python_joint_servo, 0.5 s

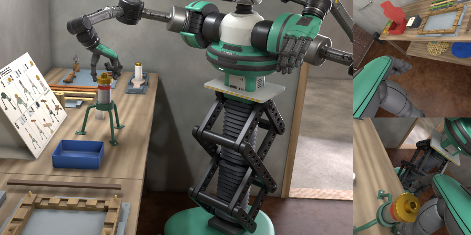R joints 110 38 -111 61 128 -115 -142, 492 -281 1030, 0 0 -100, -97 23 0, 62, tips 15 8 124, 24 85 125, 6 85 126, -10 40 66, -22 39 59. L joints 42 79 6 113 82 -99 22, 417 398 1198, 0 0 -100, -100 0 0, 96, tips 15 12 123, 21 -106 124, 4 -106 125, -13 -107 122, -28 -104 102. Torso joints 271. Base. Camera 1531 911 1472, -73 -59 -35, -65 76 5
right.servo_j([1.927, 0.661, -1.945, 1.070, 2.232, -2.014, -2.484])
right.gripper.move(0.062)
right.move_thumb(0.015, 0.008, 0.124)
right.move_index(0.024, 0.085, 0.125)
right.move_middle(0.006, 0.085, 0.126)
right.move_ring(-0.010, 0.040, 0.066)
right.move_little(-0.022, 0.039, 0.059)
left.servo_j([0.730, 1.386, 0.103, 1.980, 1.437, -1.722, 0.389])
left.gripper.move(0.096)
left.move_thumb(0.015, 0.012, 0.123)
left.move_index(0.021, -0.106, 0.124)
left.move_middle(0.004, -0.106, 0.125)
left.move_ring(-0.013, -0.107, 0.122)
left.move_little(-0.028, -0.104, 0.102)
torso.move(0.271)
base.move(0.000, 0.000, 0.000)

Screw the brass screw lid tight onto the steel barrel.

right.servo_j([1.922, 0.670, -1.937, 1.062, 2.251, -2.001, -2.430])
right.gripper.move(0.040)
right.move_thumb(0.015, 0.012, 0.124)
right.move_index(0.024, 0.080, 0.125)
right.move_middle(0.006, 0.080, 0.126)
right.move_ring(-0.010, 0.040, 0.065)
right.move_little(-0.021, 0.039, 0.059)
left.servo_j([0.732, 1.387, 0.100, 1.979, 1.437, -1.721, 0.389])
